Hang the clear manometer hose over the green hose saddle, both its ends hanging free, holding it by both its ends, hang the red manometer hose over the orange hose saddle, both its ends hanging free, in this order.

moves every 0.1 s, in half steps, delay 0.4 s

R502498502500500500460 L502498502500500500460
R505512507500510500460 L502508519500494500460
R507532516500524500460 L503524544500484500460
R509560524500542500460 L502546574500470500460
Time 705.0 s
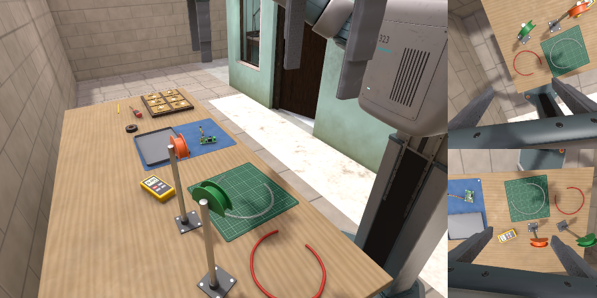C533 R482536412500600500527500404128e508482492 L529530337500600500473500596128e586479275

R509578533500556500460 L502562597500462500461e451482547
R509590535500564500487 L503574611500456500500
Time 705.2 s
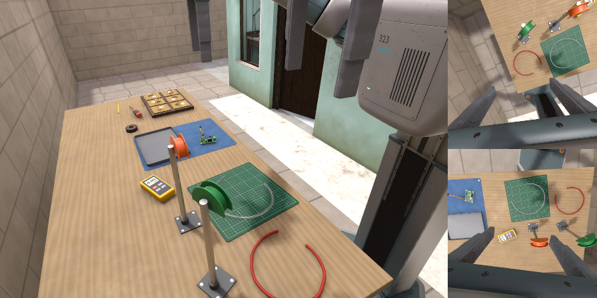C533 R482536412500600500526500404107e508482492 L529530337500600500473500596104e585479275

R509594535498568500500e498526536 L503580611500454500500
R512596531498568500500 L505584610500454500500
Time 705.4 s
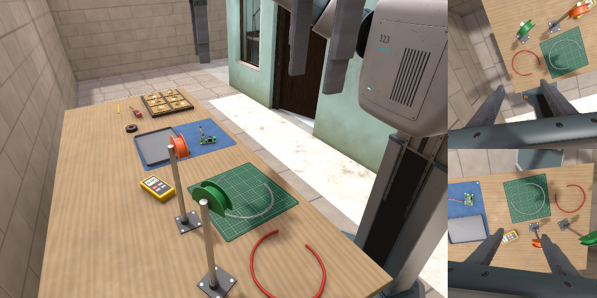C533 R482540414500600500515500401052e508484495 L529533342500600500466500594050e583478278

R510596529500570500500 L504586605502454500500
R511596525500568500500 L504590603502454502500e432494579
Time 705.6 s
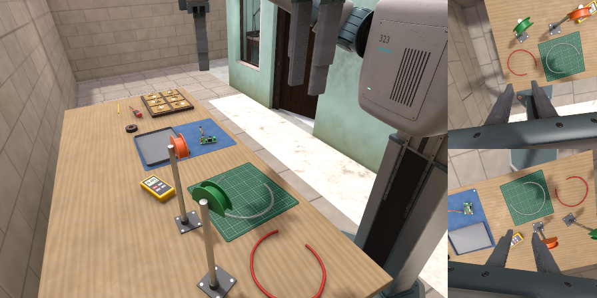C533 R483548417500600500497500400039e508486498 L529539351500600500454500589040e578476282

R509598524500568500500 L503592601502454502500e432494586
R509598524500568500500 L503596599502454502500e431498591
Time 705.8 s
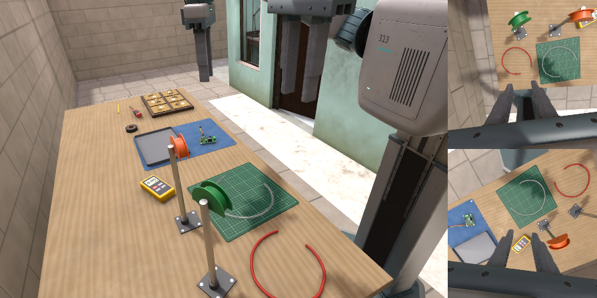C533 R483556420500600500477500403039e508488501 L529546361500600499443501582040e572474288

R509596524500568500500 L504596597502454500500e428508595
R509598523500568500500 L504600595502452500500e430516597
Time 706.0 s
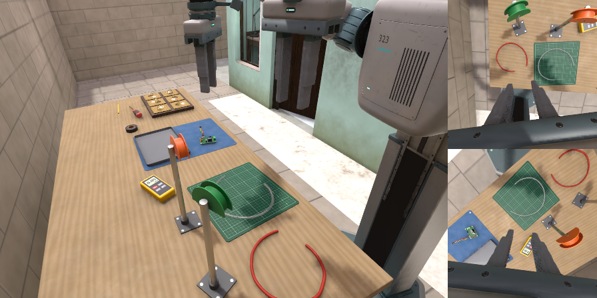C533 R484562421500600500463500407039e508489502 L529552367501600499435501576040e569474291

R508598520500568500500 L503602591502452500500e431522600
R508598518500568500500 L502606586502454502500e435526603
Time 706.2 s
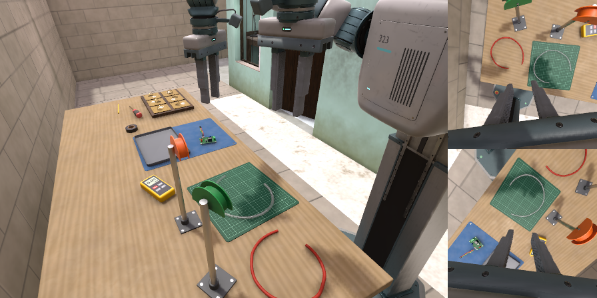C533 R485573424500600500441500419039e507493505 L529562378500600499423500564040e561473303

R506598518500570502500 L503608582502454502500e438532605
R507598516500570502500 L501610578502454502500e440538606
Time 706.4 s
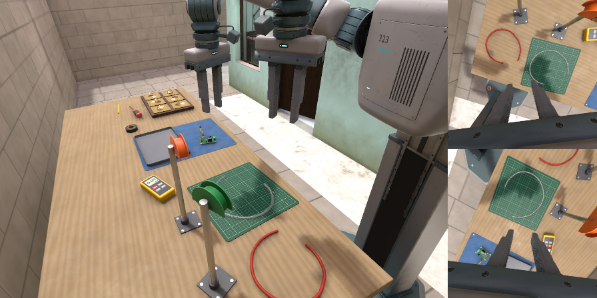C533 R485581426500600500426500433039e506496506 L529570386500600499415501552040e555473311

R507598514500568502500 L502612574502454500500e445546605
R508598512500568500500 L503616570502454500500
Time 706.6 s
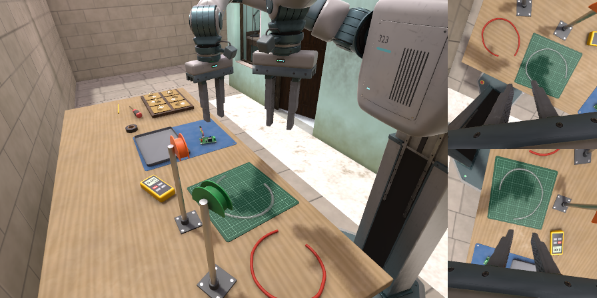C533 R485588427500600500417501444039e505497506 L529577392500600499410501543040e552474316

R508600512500568500500 L503620564502454500500
R506600510500568500500 L502622558502454502500
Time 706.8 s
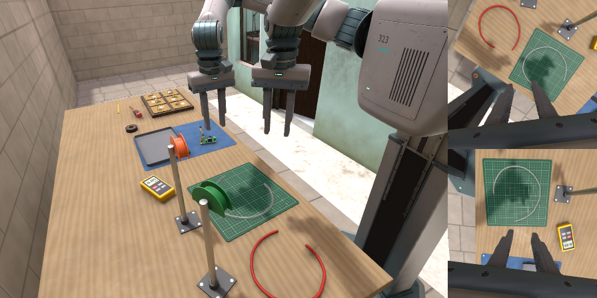C533 R486598429500600500405500467039e504502507 L529589400500600499404500527040e544478330

R505598507500568502500e484572499 L502624549502454502500e455590576
R505594505500568502500e485580501 L504622540502454502500e451616545
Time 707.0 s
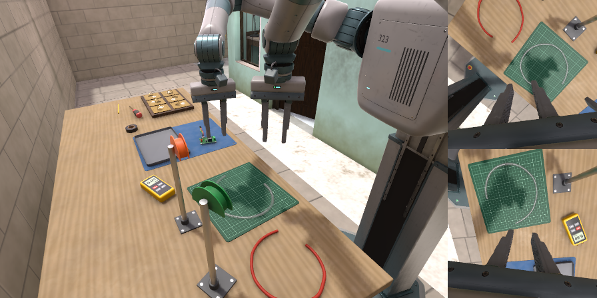C533 R486607430500600500401500487039e503506506 L529599406501600499401501514040e539482339

R505590505500568502500e488576499 L504616529502454502500e452636512
R503578503500564500500e489560496 L502602519502456502500e460636493
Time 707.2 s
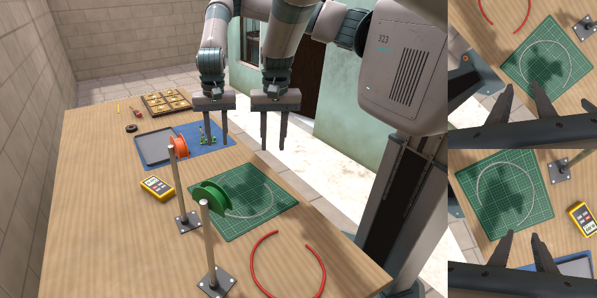C533 R486613431500600500400500502039e502508506 L528606411501600499400501504040e537484343

R502564500500558500500e491546492 L502586511502460502500e471624483
R502542498500542502500 L501560504502470502500e481594482
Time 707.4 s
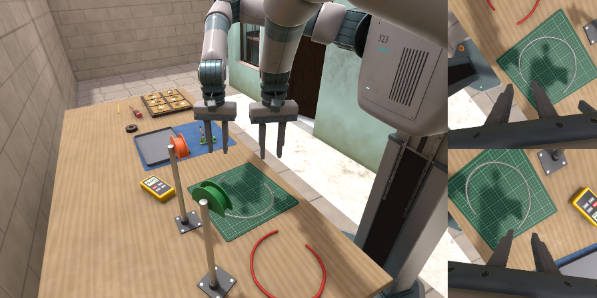C533 R487624432500600500404500526039e500517506 L528620416501600499401501487040e531496353

R504522499500524502500 L504532501e491554492
hold
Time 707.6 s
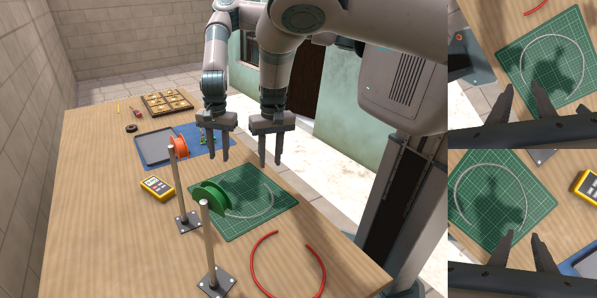C533 R487631433500600500410500545039e499522505 L528629418501600500403500474040e528507353

hold
L502498500500500500500
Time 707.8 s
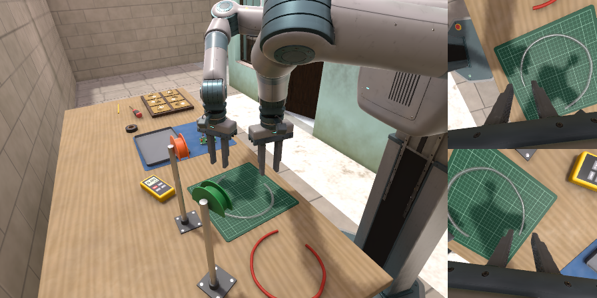C533 R487636432501600500418500557039e498525505 L528636418500600500407500464040e526516351

R500498498500500500500
hold
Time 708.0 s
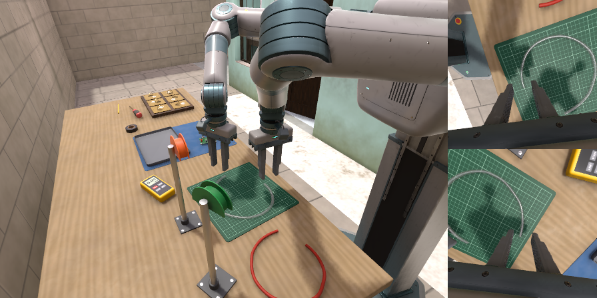C533 R487637432500600500420500561039e498526505 L528637418500600500408500462040e525518351

R502504498500500500492 L502504498500500500492
R505528497 L500530498e495538495
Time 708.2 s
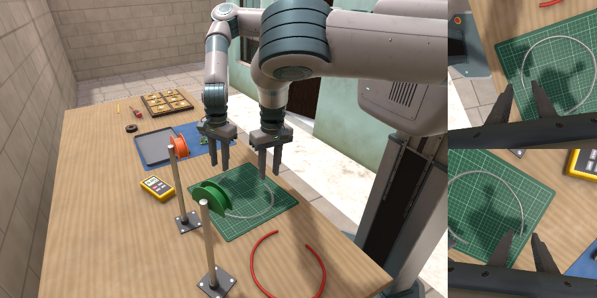C533 R487637433500600500421500561039e498526505 L529637419500600500408500462040e525518351

R505554497500500500494 L500554498500502500488e493574486
R505566497 L501566496e493584486
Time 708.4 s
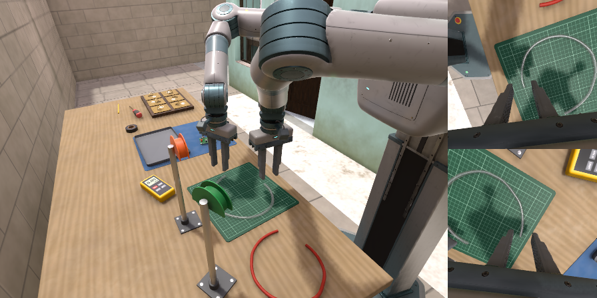C533 R487637432500600500421500561039e498526505 L528637419500600500408500462040e525519351

R502562498e493530486 L501562496e496574491
R502544498e496530489 L500544498e497556493
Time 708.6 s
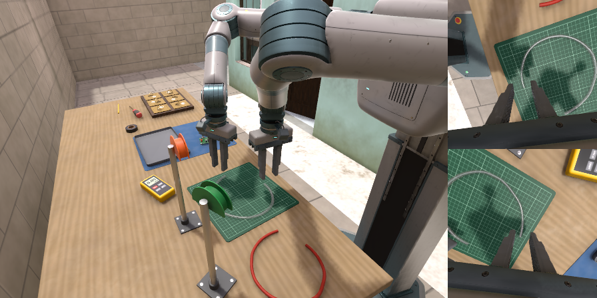C533 R487638432500600500421500561031e498527504 L528638419500600500408500462032e525520351

R502528498 L504530499e500546490
R504514499 L504514499e500526490
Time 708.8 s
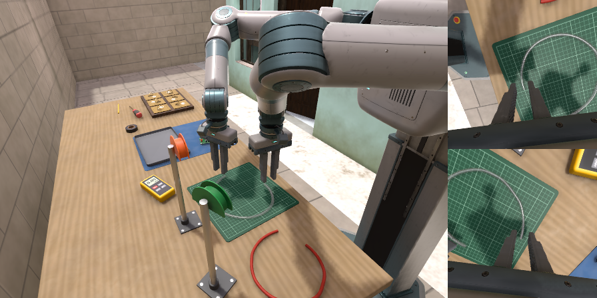C533 R487644432500600500421500561025e497531503 L528644418501600500407500462026e525527350

hold
hold
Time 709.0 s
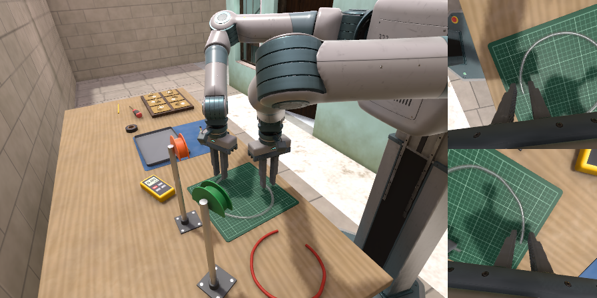C533 R487649432500600500421500561025e497533501 L528649418501600500407500462026e524532349

R502498498500502500474 L502500500500500500474
hold
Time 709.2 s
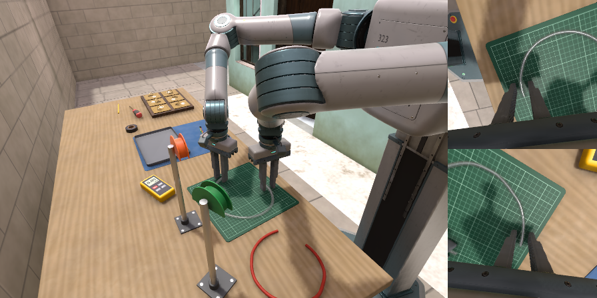C533 R487651432500600500421500561025e497535501 L528651418500600500407500462026e524535349

hold
L502498498
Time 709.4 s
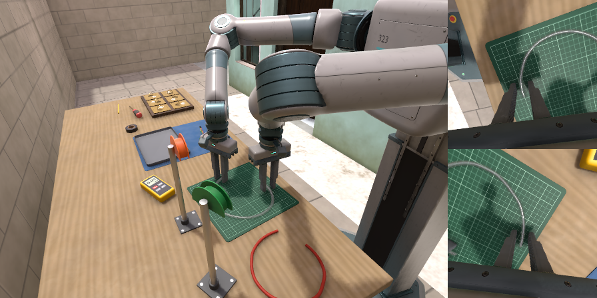C533 R487651432500600500421500561025e497535501 L528651418500600500407500462026e524535349

hold
hold
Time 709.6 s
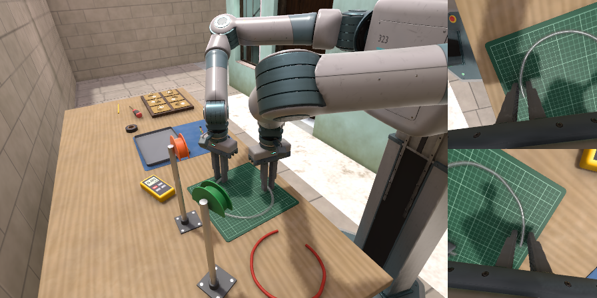C533 R487651432500600500421500561006e497535501 L528651418500600500407500462006e524535349

hold
hold
R504496499
L505498497
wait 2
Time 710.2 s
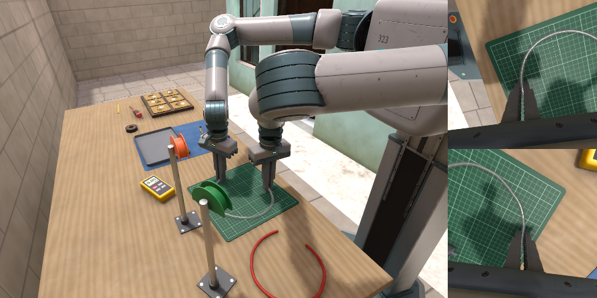C533 R487651432500600500421500561006e497535501 L528651418500600500407500462006e524535349

hold
R502494498 L502494500
R506476501 L504476501
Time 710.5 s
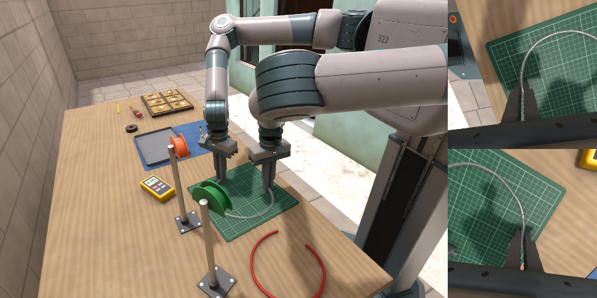C533 R487651432500600500421500562006e497535501 L528651418500600500407500462006e524535349

R507450504 L507450504
R510420508 L511420504500504502500
R510398510e514438532 L516398503500510500500
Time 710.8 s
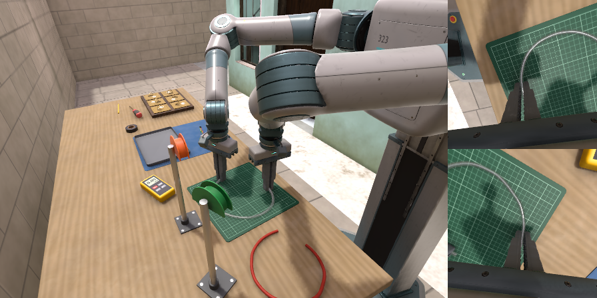C533 R487651432500600500421500561006e497535501 L528651418500600500407500462006e524535348

R510380512e518426532 L519382496500522500500
R508370510500498500500e520422529 L521370488500534500500
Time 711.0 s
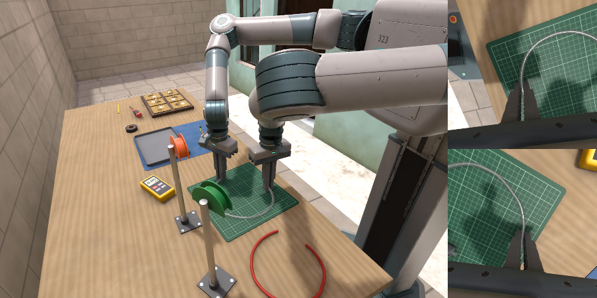C533 R487649432500600500421500561006e497533503 L528649418500600500407500462006e524533348

R505366505500496500500e523422527 L523366478500542500500
R502364498500494500500 L522364474500546498500
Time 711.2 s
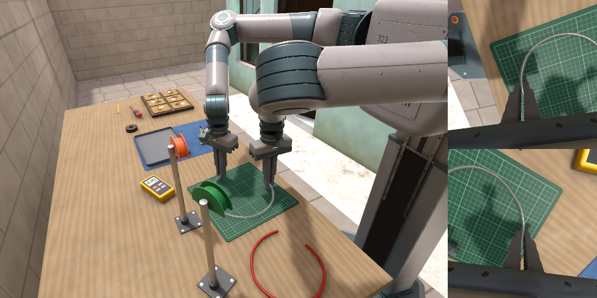C533 R488642433500600500421500562006e498528506 L529642419500600500407500463006e525527348

R501364494500494500500 L522366466498546498500
R501366488498494500500 L519368459496546499500
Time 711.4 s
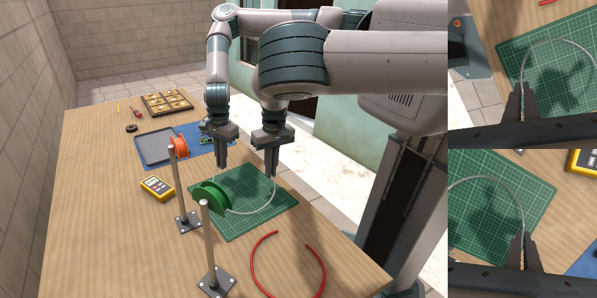C533 R489632434500600499421500561006e500521509 L531632419500600500405500470006e526519345

R500370480498494500500 L517370450494546499500e537416443
R500372471498494502500 L512372443494548499500e542420438
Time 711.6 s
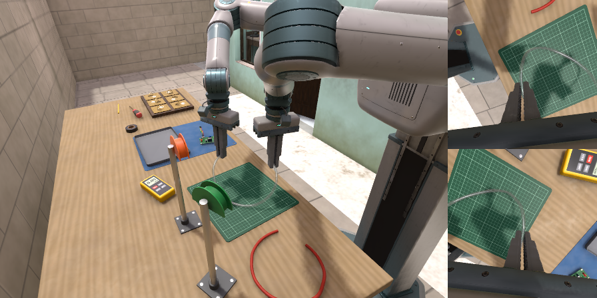C533 R489621435500600499420500560006e502515511 L532621417499600500402499482006e528511342

R500374463498494502500 L508376436494548499500
R502376453495494503500e511438476 L505380429494548501500
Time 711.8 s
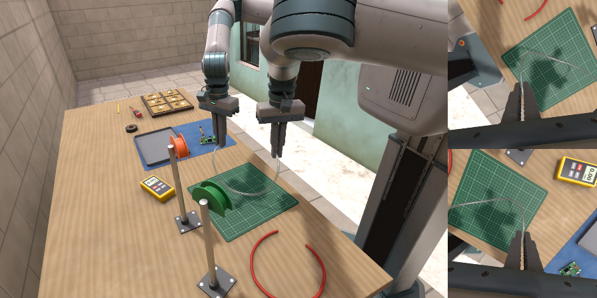C533 R489612434500600499420500559006e503512512 L533612415500600500400500492006e529507339

R504382444495494503500e509440467 L500382422494546501500
R503386437495494503500e507442459 L497386418494546501500
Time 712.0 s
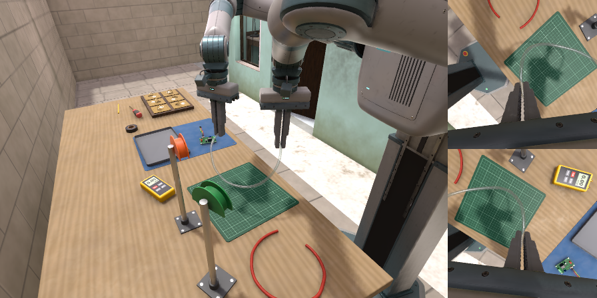C533 R488601433500600498419501558006e505507513 L535601411499600499400499506006e532500335

R503390429495496503500e503448449 L494392413494546501500
R500394422495494503500e501452441 L491396408493546503500
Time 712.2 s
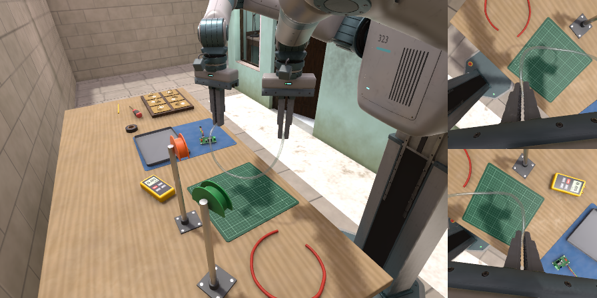C533 R488588430499600497417501556006e507499511 L536588405499600497403500523006e538490326

R500402416495494503500e498454432 L489402401495546503500
R497406409495492503500e496458423 L488406395495544503500
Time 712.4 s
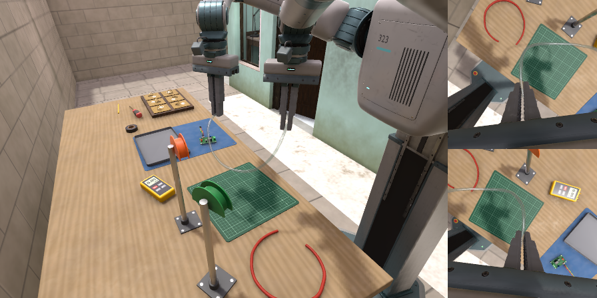C533 R488578425498600496416501555006e508493508 L535578399498600496407500536006e543486318

R495412399495488503500e494464413 L487412391495542503500
R491416392495486503500e494470405 L488418387493540505500
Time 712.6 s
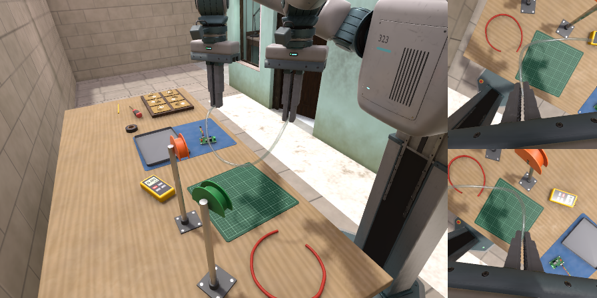C533 R488569419497600494416501554006e508489504 L535569391497600495413500548006e548483311

R488424385495484503500e492476394 L488426385495536503500
R487432382496486501500e494480388 L487432382495534503500
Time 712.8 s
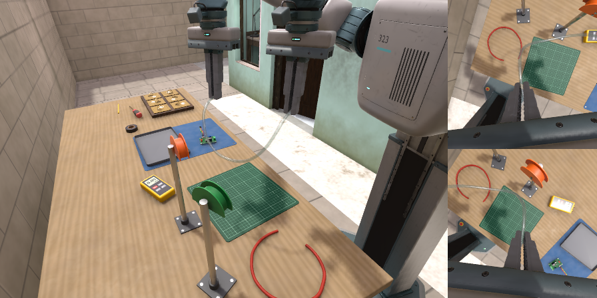C533 R488561412497600493414501552006e508485498 L534561383495600494420500560006e554482302

R486444386496488501500 L485442388498524502500
R486456397 L486454397498516502500
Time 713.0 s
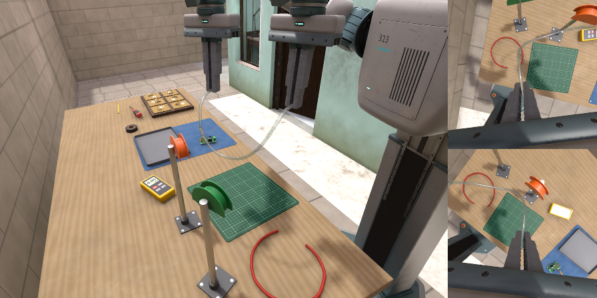C533 R488554404496600492413501549006e508482490 L532554374493600494428499569006e560482294

R487468417 L488468415498508502500
R491476437 L491478437
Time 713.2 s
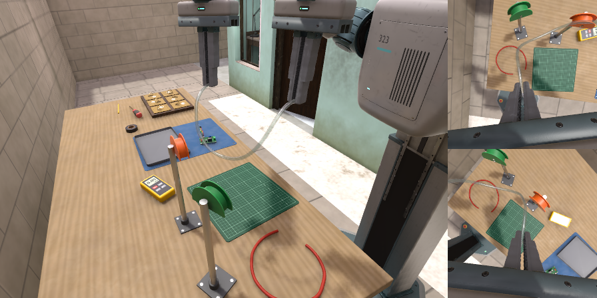C533 R486547394496599490411501545006e508480481 L531548364492599494436499577006e567483287

R495486464 L495486464
L499492485
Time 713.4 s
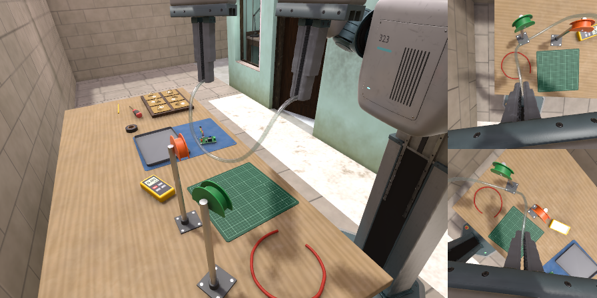C533 R485544386497599490409502542006e508479476 L530544357491599494441499581006e570483283

hold
hold
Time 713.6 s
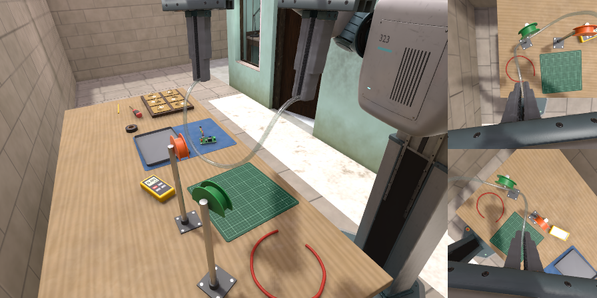C533 R484540377497599489409502541006e508478466 L529540347490599495443499582006e576486277

hold
hold
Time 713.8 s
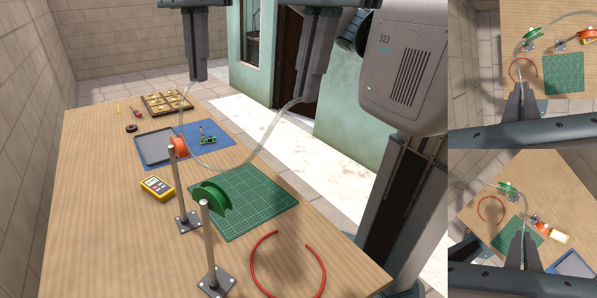C533 R483539373497599489409502541006e508478463 L529539343490599494444499583006e577487276

hold
hold
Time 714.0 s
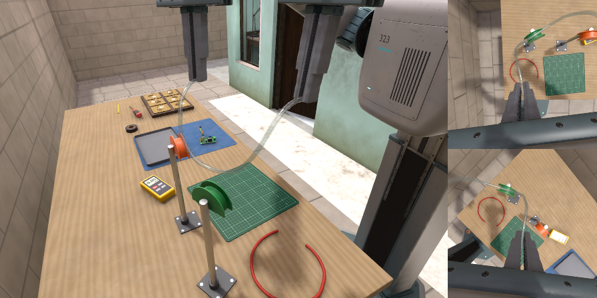C533 R483539373497599489409502541006e508478463 L528539343490599494444500583006e577487276

R503498505 L501498506
hold
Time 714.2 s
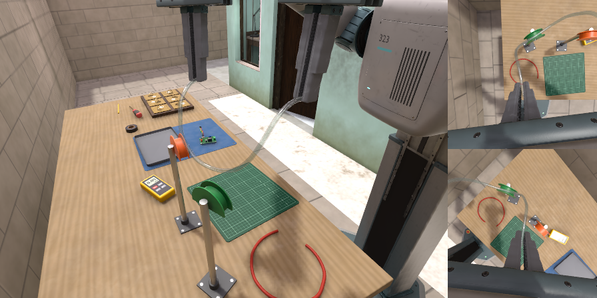C533 R483539373497599489409502541006e508478463 L528539344490599493444500583006e577487276

hold
R501498504
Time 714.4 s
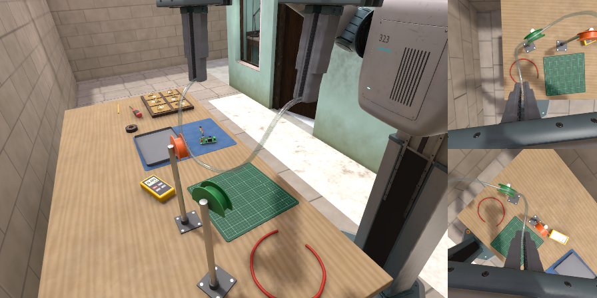C533 R483539373497599489409502541006e508478463 L528539343490599494444500583006e577487276

hold
hold
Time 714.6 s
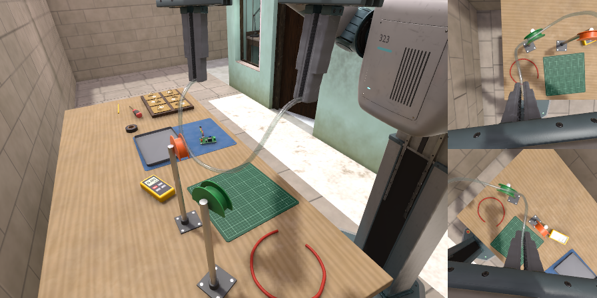C533 R483539373497599489409502541006e508478463 L528539343490599494443500582006e577487276

R495514495 L495514495
R488532487 L488530487
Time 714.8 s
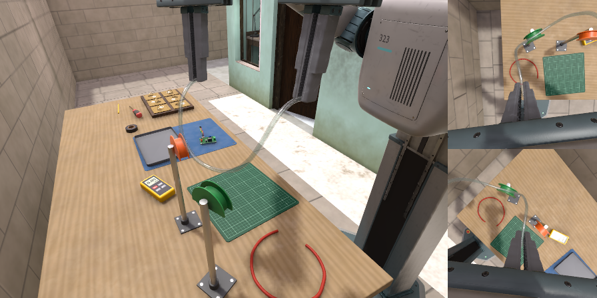C533 R483539374497599489409502541006e508478463 L528539344490599494444500583006e576487276

R487550485 L489548485e494530489
R490558490 L490558490e494530489
R498564498500500502500 L498564498
